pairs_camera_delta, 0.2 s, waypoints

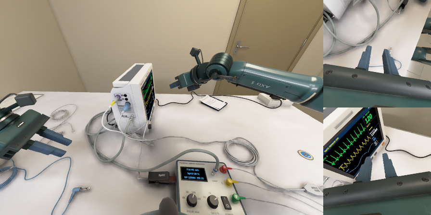R 62 -103 506, -51 8 85, 79 -34 51, 26. L -291 117 328, 58 59 56, 19 57 -80, 27. Base. Camera 420, 0 -82 -57

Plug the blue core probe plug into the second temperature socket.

R: position x=+0 y=-1 z=-1 | L: position x=+18 y=+53 z=-12 rotation rx=-0.5 ry=+4.1 rz=+4.6 | base forward=+0 left=+0 turn_left=+0.0
